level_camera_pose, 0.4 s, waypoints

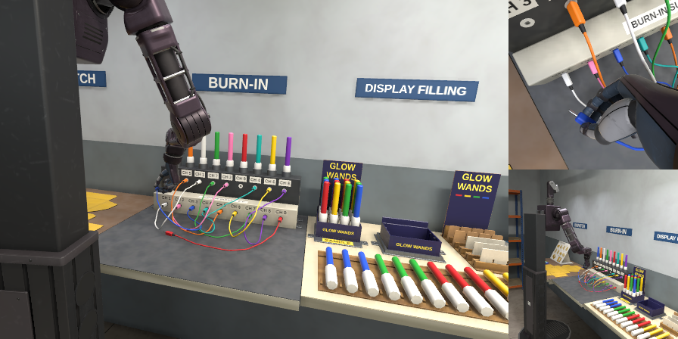R -336 294 999, -75 66 -5, 64 74 22, 7, tips 13 30 104, 20 50 105, 6 49 105, -9 36 47, -18 35 43. Base. Camera 421, 1 20 98, 100 -5 0
R416573500425566495564574522007t500500500i500500500m500500500r500500500l500500500 B500500500

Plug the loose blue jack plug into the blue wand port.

R417571515432570523572570498000t501516493i498492497m498491496
